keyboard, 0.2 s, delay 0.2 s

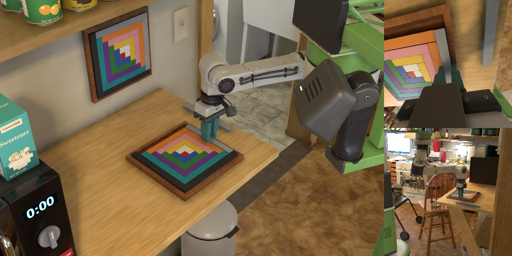R 50 892 1157, -5 100 -5, 70 7 72, 19. Base. Camera 1921, 0 60 80, 100 0 0

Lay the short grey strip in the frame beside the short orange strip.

> z12
